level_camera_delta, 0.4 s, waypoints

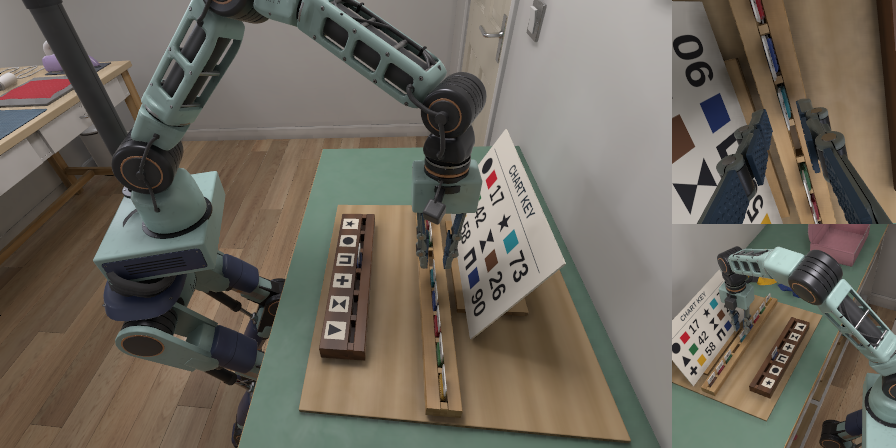R 134 497 460, 0 100 -1, -99 0 12, 28. Camera 592, -6 66 75, 100 9 0

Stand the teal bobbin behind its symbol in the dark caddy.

R500525500500500500500
